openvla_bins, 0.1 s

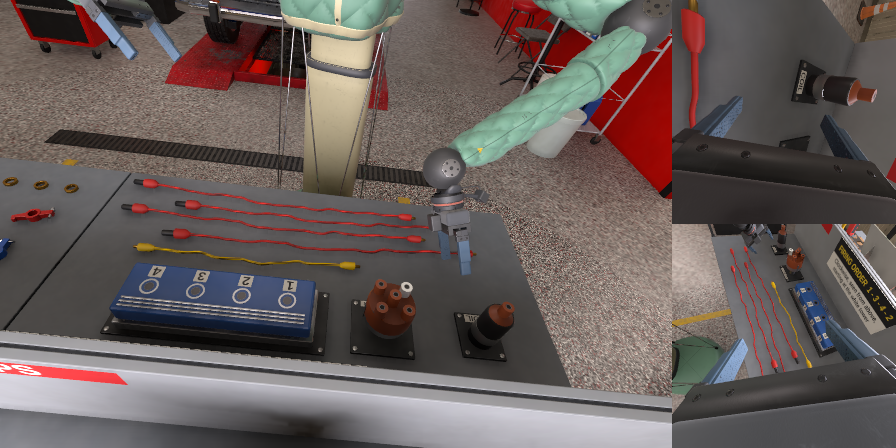R -344 -324 622, 58 79 22, -22 41 -89, 110. L 267 83 740, 17 97 16, 1 16 -99, 110. Base. Camera 642, 10 -69 -72

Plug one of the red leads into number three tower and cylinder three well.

128 128 128 128 128 128 255 133 126 132 138 130 122 255 128 128 128
